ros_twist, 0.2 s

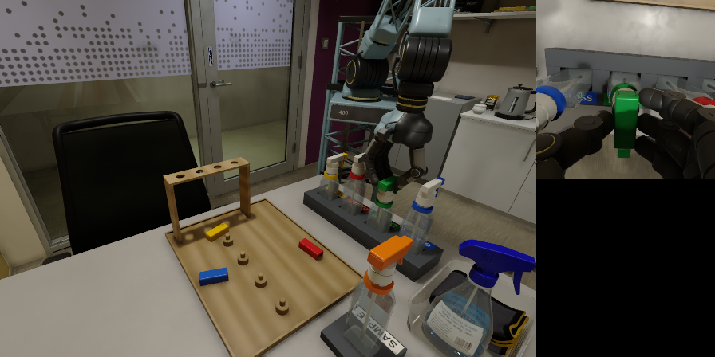R 645 113 191, -3 -1 -100, -57 -82 2, 22, tips 0 -23 175, 30 22 178, 0 22 177, -30 22 178. Base. Camera 1329 19 508, -84 -29 -47, -33 94 2

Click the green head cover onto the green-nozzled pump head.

twist: {linear: {x: 0.000, y: 0.000, z: 0.005}, angular: {x: 0.00, y: 0.00, z: 0.00}}
gripper: {position: 0.022}
thumb: {thumb_x: 0.000, thumb_y: 0.000, thumb_z: 0.000}
index: {index_x: 0.000, index_y: 0.005, index_z: 0.002}
middle: {middle_x: 0.000, middle_y: 0.005, middle_z: 0.002}
ring: {ring_x: 0.000, ring_y: 0.005, ring_z: 0.002}
cmd_vel: {linear: {x: 0.000, y: 0.000}, angular: {z: 0.00}}
